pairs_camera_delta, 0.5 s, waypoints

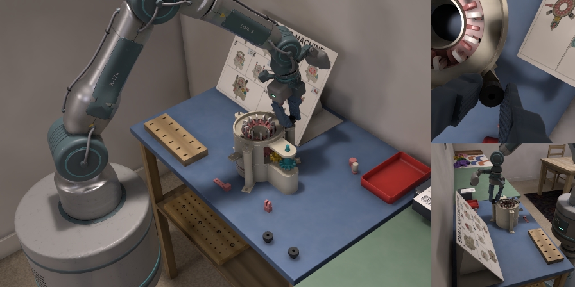R 217 -76 1643, 21 67 71, 70 -61 37, 24. Base. Camera 1160, -8 -77 -63

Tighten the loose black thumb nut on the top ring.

position x=+3 y=+7 z=-10 rotation rx=+4.9 ry=+47.0 rz=+38.6 grip=-10 | base forward=+0 left=+0 turn_left=+0.0
